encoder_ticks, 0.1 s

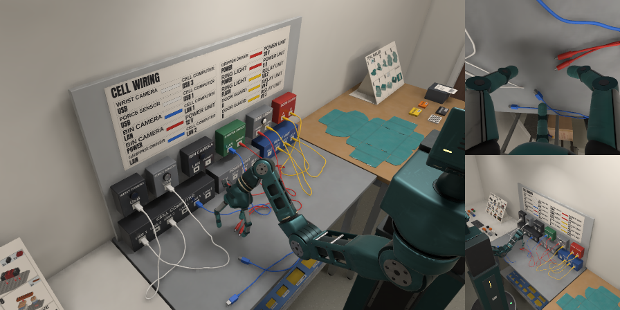R joints 99 45 86 45 -104 149, 102 -511 78, 21 7 -98, -74 67 -10, 92, tips 0 -55 153, 47 27 153, -46 27 153. Torso joints 535. Base. Camera 658 20 976, -56 -56 -61, -71 71 1
3177,2557,3028,2557,865,3739,92,0,-55,153,47,27,153,-46,27,153,535,0,0,2048

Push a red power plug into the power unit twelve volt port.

3175,2538,3011,2554,891,3710,119,0,-69,152,59,34,152,-59,34,153,535,0,0,2048
